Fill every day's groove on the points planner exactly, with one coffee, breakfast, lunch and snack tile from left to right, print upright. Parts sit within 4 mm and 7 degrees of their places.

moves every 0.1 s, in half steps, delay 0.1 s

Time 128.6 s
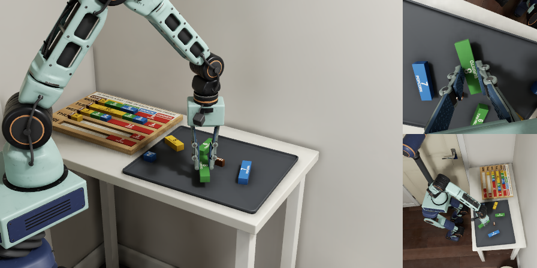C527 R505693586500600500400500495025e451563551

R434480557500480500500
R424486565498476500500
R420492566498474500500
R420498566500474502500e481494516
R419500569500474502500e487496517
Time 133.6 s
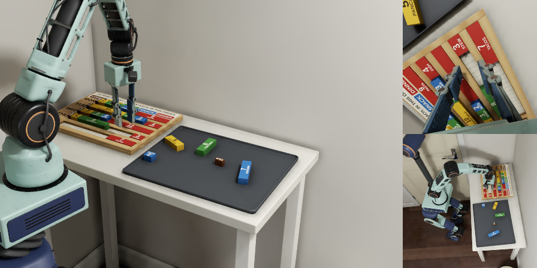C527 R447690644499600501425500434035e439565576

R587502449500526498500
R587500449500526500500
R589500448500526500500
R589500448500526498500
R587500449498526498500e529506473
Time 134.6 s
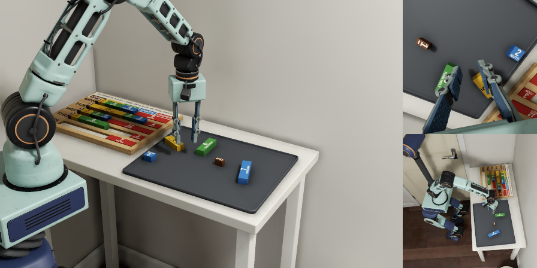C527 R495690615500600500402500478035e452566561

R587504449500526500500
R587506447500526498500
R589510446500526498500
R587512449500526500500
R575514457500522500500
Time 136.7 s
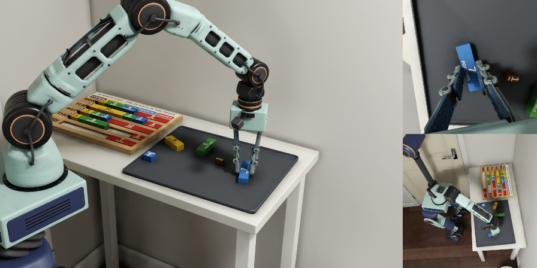C527 R534699591500600500402500519025e471580556

R500480500
R498460502500502500500
R487456507500508500500
R471464516500516500500
R446472532500532500500
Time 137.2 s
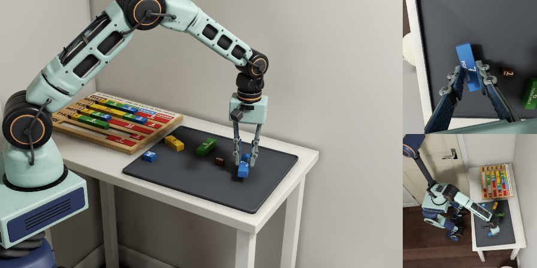C527 R533693592500600500402500521025e468577555

R422478547498544500500
R409486554498550500500
R407492555500554502500
R405496555500556502500
R407500555498554502500
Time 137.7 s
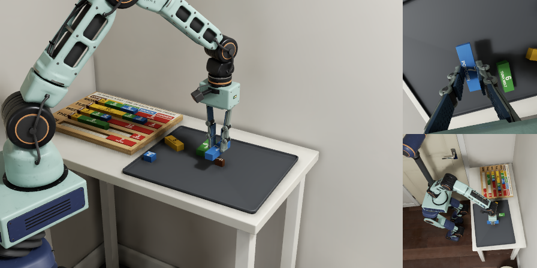C527 R512688604501600500419500559025e454567562

R406500557498554502500
R407500555500554500500
R408500557500556500500
R405500555500556500500
R406500557500556500500
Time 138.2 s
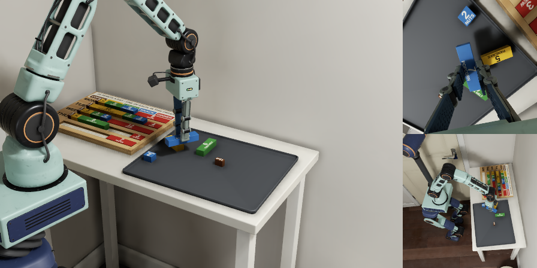C527 R487688620501600500459500591025e440563571

R405500555500554502500
R407502555500554502500
R406504557500556502500
R408506557500554500500
R407508555500554500500e463508528
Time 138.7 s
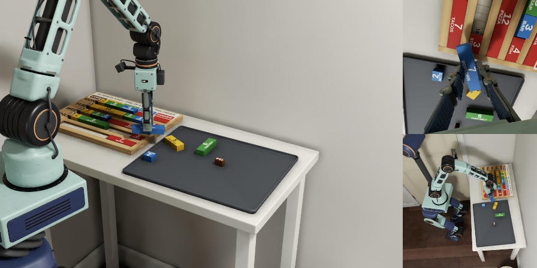C527 R461688636500600500510500599025e427562578

R418508546500548500500
R433508539500540502500
R455506528500528502500
R473506516500516500500
R489504506
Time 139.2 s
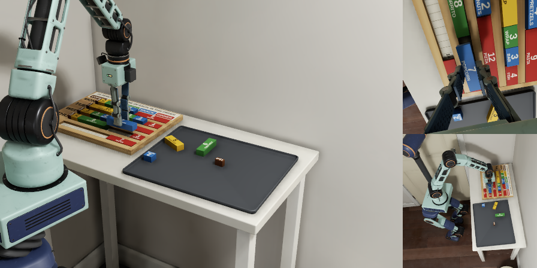C527 R441690648500600500549500587025e418564585

R498500502502502500500
hold
hold
R500508500
R500514498498500500500
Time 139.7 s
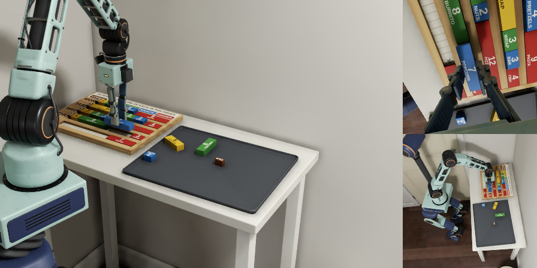C527 R440690649500600501551499586025e417564586

R498516500
R498514502
R498514502
R500516500
R500516498
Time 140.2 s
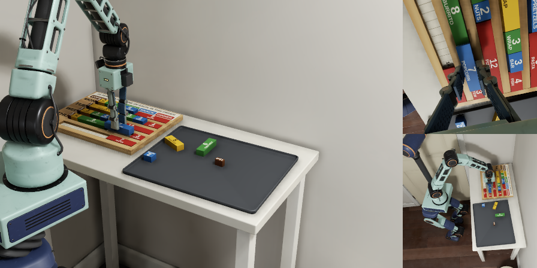C527 R439694649500600500551500586025e418566588

R500512500
R500506500
hold
hold
hold
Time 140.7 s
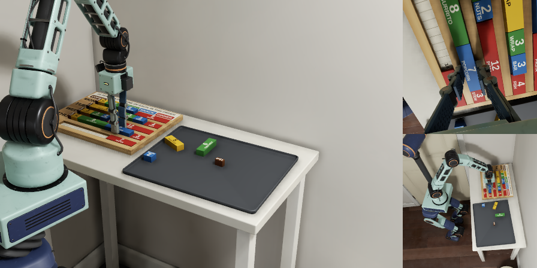C527 R439697649500600500551500586025e418567589

R500500500500500500510
hold
hold
hold
R500492500
R500474500
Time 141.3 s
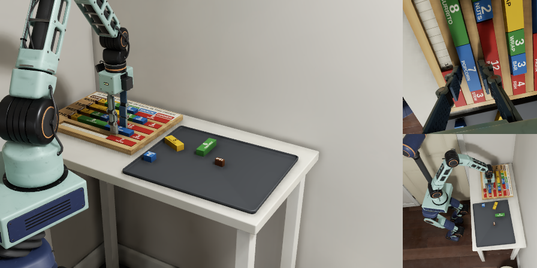C527 R439697649500600500551500586035e418567589

R505468497500498500500
R516474490500492500500
R539484479500478500500
R562488466500464500500
R579494457500458502500
